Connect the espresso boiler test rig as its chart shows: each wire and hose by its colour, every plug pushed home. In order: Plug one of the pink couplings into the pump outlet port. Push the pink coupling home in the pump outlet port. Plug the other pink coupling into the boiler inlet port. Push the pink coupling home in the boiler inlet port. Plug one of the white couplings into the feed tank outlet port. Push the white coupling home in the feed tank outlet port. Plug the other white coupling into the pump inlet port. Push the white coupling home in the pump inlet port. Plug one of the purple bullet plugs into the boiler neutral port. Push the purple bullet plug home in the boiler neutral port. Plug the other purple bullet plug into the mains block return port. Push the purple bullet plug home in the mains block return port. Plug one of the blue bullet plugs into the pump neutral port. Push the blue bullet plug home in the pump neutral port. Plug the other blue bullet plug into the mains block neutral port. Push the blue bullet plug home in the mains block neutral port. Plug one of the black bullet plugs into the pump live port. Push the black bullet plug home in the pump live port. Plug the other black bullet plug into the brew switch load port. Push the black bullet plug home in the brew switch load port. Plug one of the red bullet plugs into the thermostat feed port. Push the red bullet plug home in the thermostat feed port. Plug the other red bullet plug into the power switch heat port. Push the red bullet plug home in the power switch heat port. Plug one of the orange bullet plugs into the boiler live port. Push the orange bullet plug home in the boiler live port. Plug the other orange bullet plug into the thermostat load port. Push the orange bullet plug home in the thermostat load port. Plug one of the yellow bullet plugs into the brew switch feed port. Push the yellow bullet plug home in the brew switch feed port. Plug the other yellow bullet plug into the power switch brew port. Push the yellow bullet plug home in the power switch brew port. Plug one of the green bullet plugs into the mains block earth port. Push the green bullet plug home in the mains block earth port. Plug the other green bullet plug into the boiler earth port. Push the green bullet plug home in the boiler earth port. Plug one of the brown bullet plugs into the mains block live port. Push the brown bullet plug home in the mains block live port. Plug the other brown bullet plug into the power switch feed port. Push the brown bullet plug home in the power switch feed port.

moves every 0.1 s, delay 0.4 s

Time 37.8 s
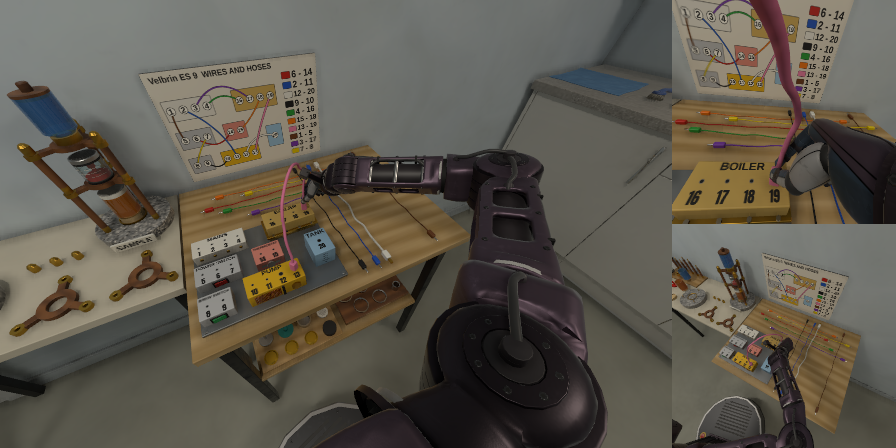C547 R478610377446584498494499600000t514531604i514546605m505537557r491535550l481534545e564561328 E461547

R508490500l501500501
R514485500500500498500t500497500i500502501
R517481500500500491500
R516479500501500484500i500502500
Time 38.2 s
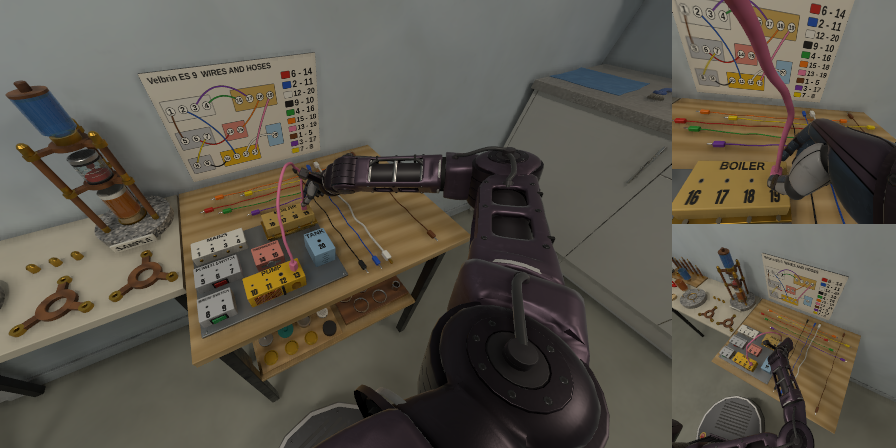C547 R478611376447585497494500600011t512523605i512557605m505536562r491534555l481534548e563560327 E461547

R512477499501499480500l500499501
R508475499501499479500
R505473499501500478500
R503473499502500478500
